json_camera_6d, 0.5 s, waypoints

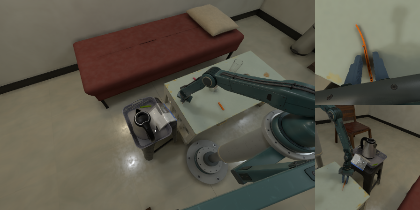R 228 -51 1089, 20 12 97, 87 43 -24, 22. Camera 947, 0 -48 -88
{"arm": {"position": [0.228, -0.051, 1.089], "rotation": [0.448, -0.894, 0.021, 0.870, 0.431, -0.238], "gripper": 0.022}}

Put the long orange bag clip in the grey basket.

{"arm": {"position": [0.228, -0.051, 1.091], "rotation": [0.448, -0.894, 0.020, 0.871, 0.432, -0.235], "gripper": 0.000}}
